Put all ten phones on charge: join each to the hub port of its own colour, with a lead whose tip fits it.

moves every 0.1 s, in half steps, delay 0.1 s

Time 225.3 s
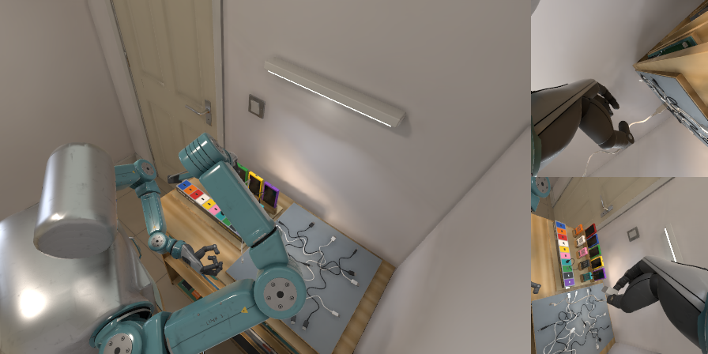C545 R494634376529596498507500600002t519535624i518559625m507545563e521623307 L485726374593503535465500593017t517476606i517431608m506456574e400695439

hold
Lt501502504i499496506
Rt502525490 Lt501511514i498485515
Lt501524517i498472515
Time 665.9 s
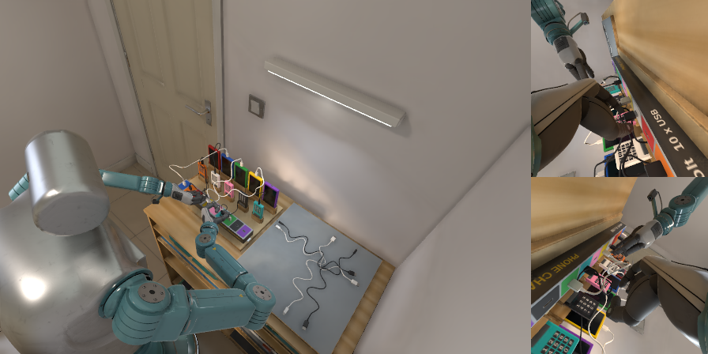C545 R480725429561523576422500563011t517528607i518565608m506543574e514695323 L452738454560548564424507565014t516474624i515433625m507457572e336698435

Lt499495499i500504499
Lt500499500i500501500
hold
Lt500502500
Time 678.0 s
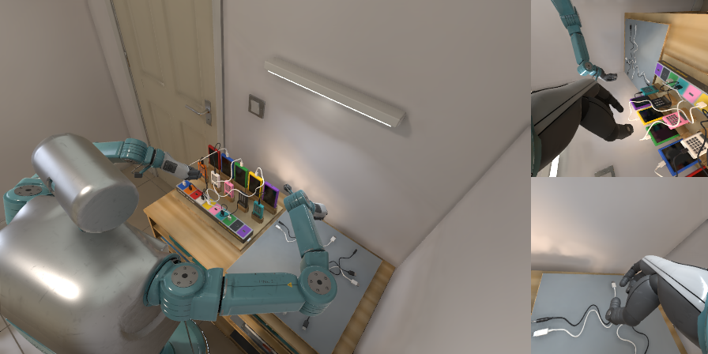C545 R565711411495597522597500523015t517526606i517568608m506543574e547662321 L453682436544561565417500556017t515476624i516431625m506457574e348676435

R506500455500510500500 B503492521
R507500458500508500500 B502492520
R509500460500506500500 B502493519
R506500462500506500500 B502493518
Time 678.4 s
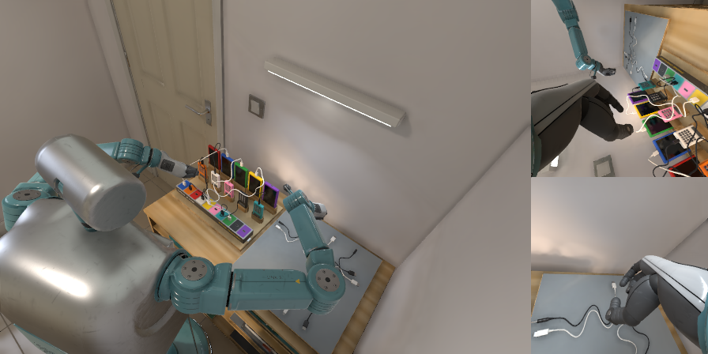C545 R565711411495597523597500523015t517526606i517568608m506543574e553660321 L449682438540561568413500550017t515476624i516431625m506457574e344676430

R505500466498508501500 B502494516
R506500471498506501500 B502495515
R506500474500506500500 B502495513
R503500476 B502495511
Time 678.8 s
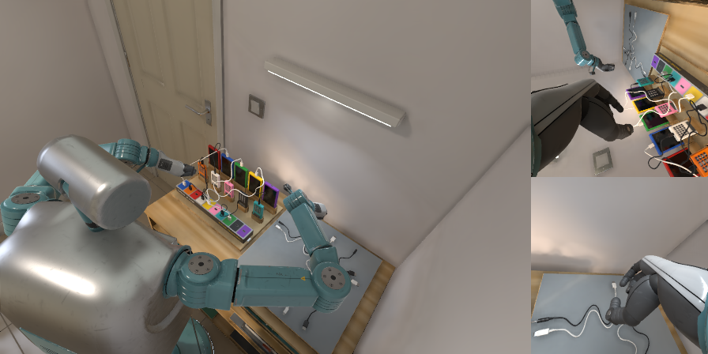C545 R565711411495597522597500523015t517526606i517568608m506543574e555659322 L447682439537561570411500546017t515476624i516431625m506457574e343676427

R504500481500504500500 B501496509
R503500486 B501498507
R501500490 B500499505
R499500496
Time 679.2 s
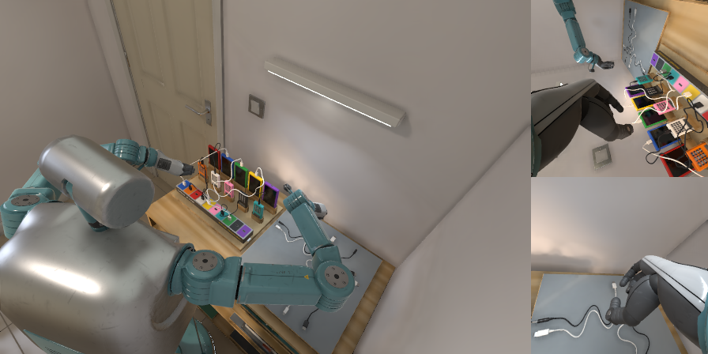C545 R565711411495597522597500523015t517526606i517568608m506543574e557659323 L445682440535561571410500544017t515476624i516431625m506457574e341676425

R501500497500502500500
hold
hold
R503502501500504500500 L502500499500502500500
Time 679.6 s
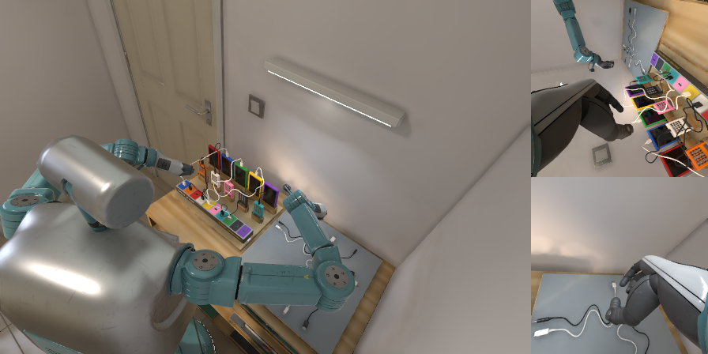C545 R565711411495597522598500522015t517526606i517568608m506543574e557658323 L445682440535561571410500544017t515476624i516431625m506457574e341676424

R510506501502508499500 L507500496500504500500
R519512500504516499500 L512500492500506500500
R524518501504522499500 L516500487500510500500
R533522503506528498500 L521500484500512500500
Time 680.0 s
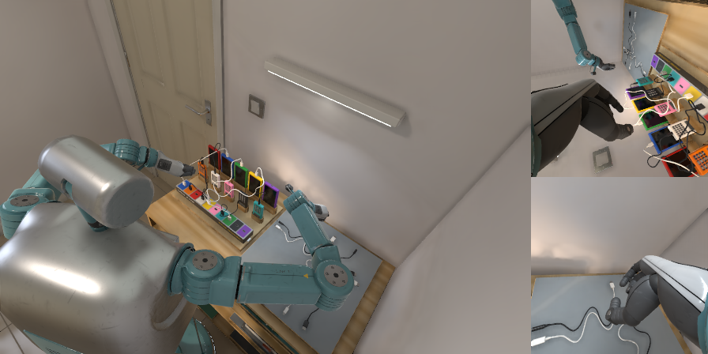C545 R568713411497597525599499514015t517526606i517568608m506543574e557659323 L447682439537561570412500547017t515476624i516431625m506457574e342676425

R540526503506534498500 L527500483500514500500
R542528502508538497500 L527500480500516500500
R542528502508538497500 L527500480500516500500
R543528503508538497500 L526500481500516500500
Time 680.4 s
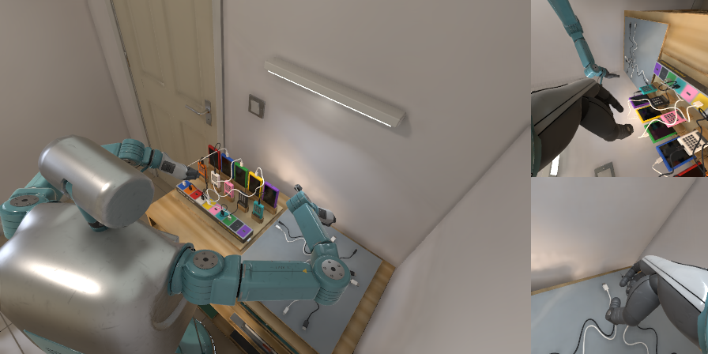C545 R576718412505596529599498488015t517526606i517568608m506543574e557662328 L453682435544561565417500556017t515476624i516431625m506457574e346676426

R543528503508538497500 L527500480500516500500
R543528503506538498500 L527500480500516500500
R543526503508536497500 L529500481500516500500
R542528502508536497500 L527500480500516500500
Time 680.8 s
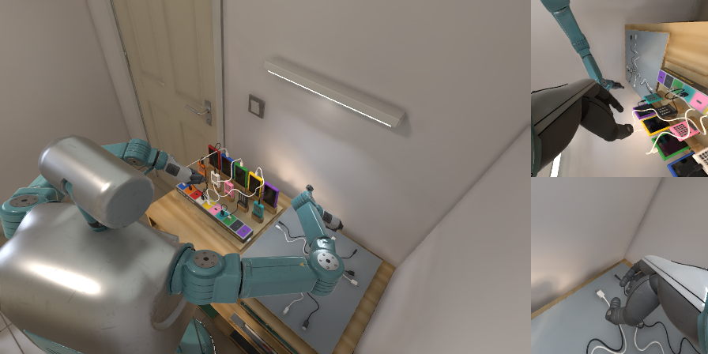C545 R586724413515594531592498461015t517526606i517568608m506543574e556666335 L459682430552561560424500565017t515476624i516431625m506457574e350675427

R540530503508536497500 L526500481500516500500
R535536503506532498500e487516542 L522500483500514500500
R527546501503528498500 L518500488499510498500
R518556498503520498500 L513500491499508498500
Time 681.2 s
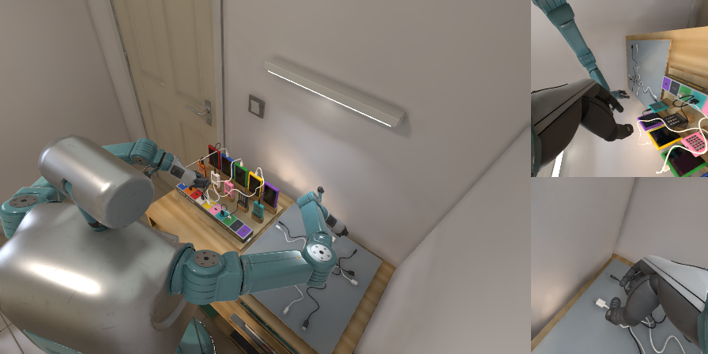C545 R594731413524592531580500440015t517526606i517568608m506543574e553670343 L464682426558561554432500573017t515476624i516431625m506457574e355675428

R508568495503512498500 L508500495
R501566494 L505500497500502500500
R496560493
R495544496
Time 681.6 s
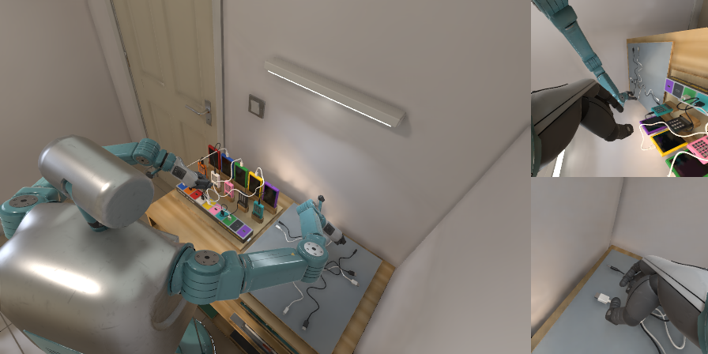C545 R596745412527591530575500433015t517526606i517568608m506543574e550676348 L466682425560561552434500575017t515476624i516431625m506457574e357675428

R496528498
R499512498
hold
hold
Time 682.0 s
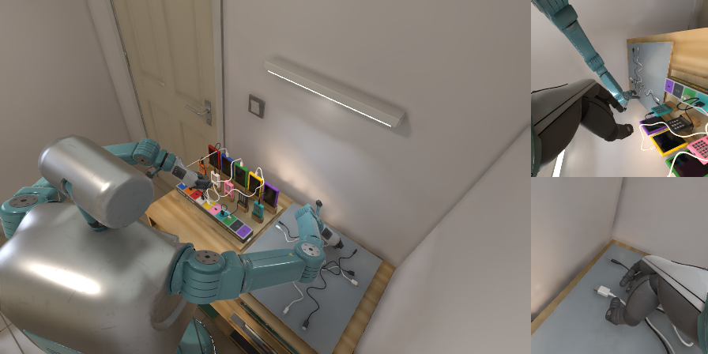C545 R595750412527591531575500434015t517526606i517568608m506543574e548679349 L466682425560561552434500575017t515476624i516431625m506457574e357675428

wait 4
R508506509500498500500
R519512519500496500500
R521520522498496501500
R519524519500496500500
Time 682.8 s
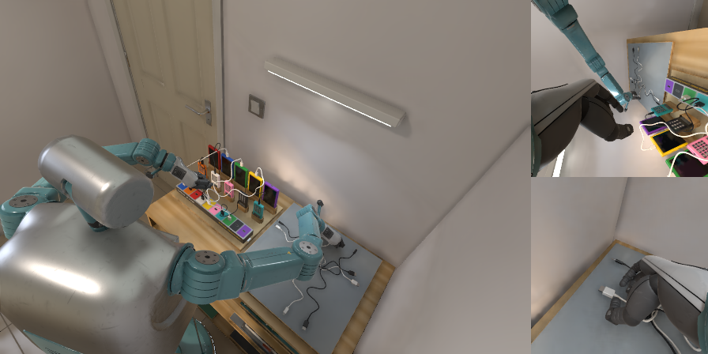C545 R598753414526592531576500435015t517526606i517568608m506543574e546681353 L466682425560561552434500575017t515476624i516431625m506457574e357675428

R512522511
R506516506
hold
hold
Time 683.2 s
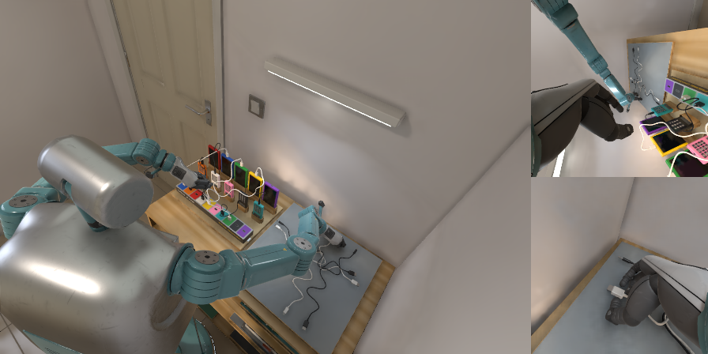C545 R600755416526591531577500436015t517526606i517568608m506543574e544682356 L466682425560561552434500575017t515476624i516431625m506457574e357675428

L501500502
R500506500t501499501
Rt501502501i500497500
Rt501504501i501495500
hold
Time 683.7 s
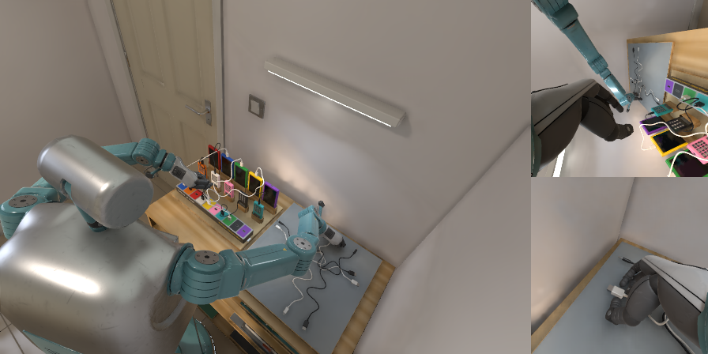C545 R600755416526591532577500436014t517526606i517567608m506543574e544683356 L466682425560561552434501575017t515476624i516431625m506457574e357675428

Ri501495500
Rt500503500i500495500
Ri500495500
Rt500503500i500495500
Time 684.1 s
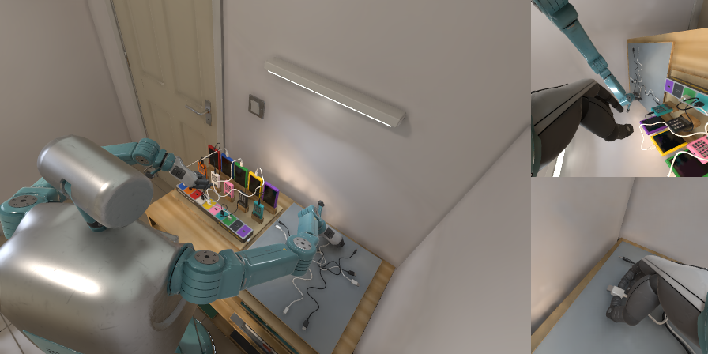C545 R600755416526591532577500436008t517529606i518561608m506543574e544683356 L466682425560561552434501575017t515476624i516431625m506457574e357675428

Rt500504500i500495500
Ri500497500
Rt500507497i501494496m500500499
R500506500498500501500t502514493i503487491m500500497
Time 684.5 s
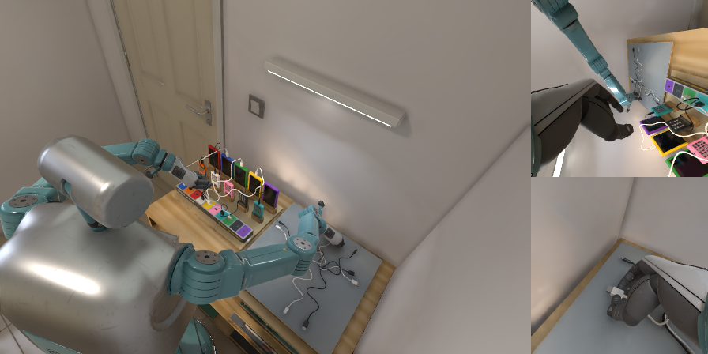C545 R600755416526591532577500436004t518531606i518558608m506543574e544683356 L466682425560561552434501575017t515476624i516431625m506457574e357675428

Rt502520489i504481487
Rt502519489m500500497
R500500500t502520488i505479486m500500497
R501492502m500500497
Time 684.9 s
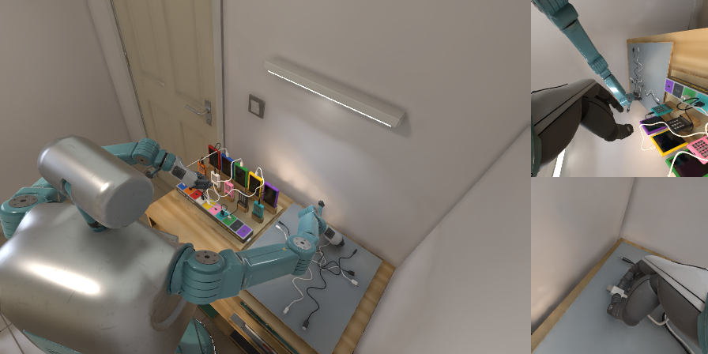C545 R600755416526591531577500436004t519532607i519559608m507543570e544683356 L466682425560561552434500575017t515476624i516431625m506457574e357675428

R504478502m500500497
R506466506t500517490i504483489m500500497
R507460507t499513492i503487492m500500497e510476501
R507462510t499509495i502490495m500500497
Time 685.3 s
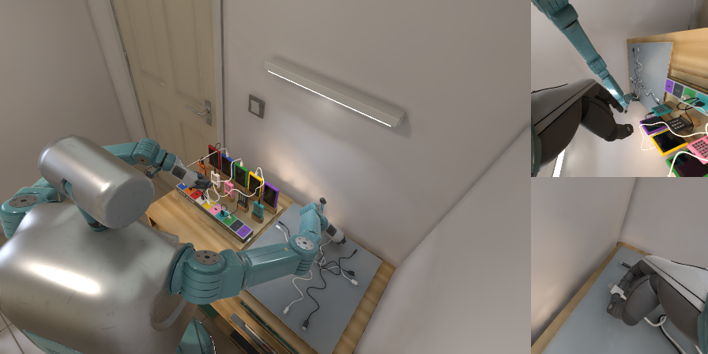C545 R601750417526591531577500436003t519533607i518558608m507543567e545681355 L466682425560561552434500575017t515476624i516431625m506457574e357675428

R504476507m500500497
Rm500501498
hold
hold
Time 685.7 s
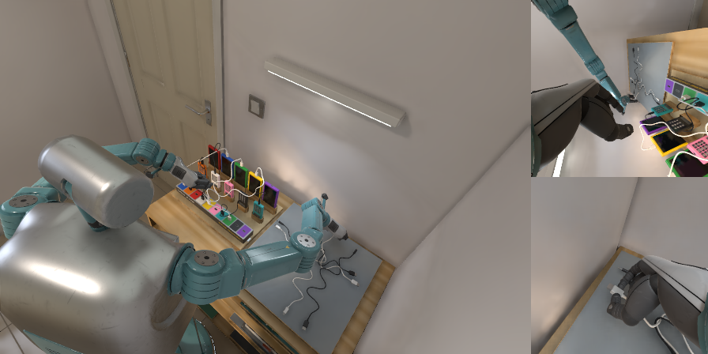C545 R602746418526592531577500436004t519533607i518558609m507544563e546678356 L466682425560561552434500575017t515476624i516431625m506457574e357675428

hold
hold
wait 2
R494500502500496500500
R487500506500492500500
